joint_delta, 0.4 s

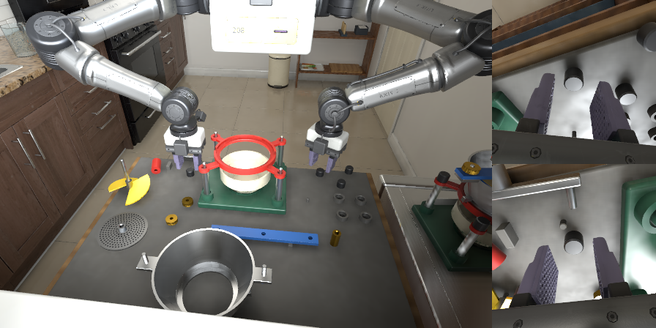R joints 78 43 -113 123 -116 70 -93, 371 -171 53, 0 0 -100, 0 100 0, 40. L joints 83 46 -123 131 60 -65 62, 327 197 53, 0 0 -100, 50 86 0, 40. Torso joints 417. Base. Camera 1001 64 549, -79 -9 -61, -12 99 0

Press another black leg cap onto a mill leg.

R475495493476478479494500 L500500500500500500500500 B500500500
